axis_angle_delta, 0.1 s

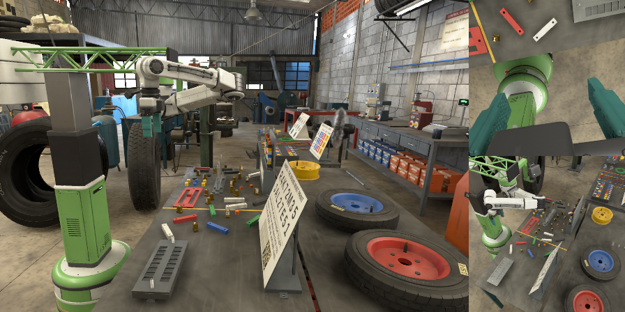R 389 -270 417, 0 0 -100, 0 -100 0, 94. Base. Camera 742 -1265 588, -5 97 -25, 100 5 1

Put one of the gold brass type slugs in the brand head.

position: 0.4 0.5 -0.4; rotation: 0.00 0.00 -1.00 3.5; gripper: 5.4
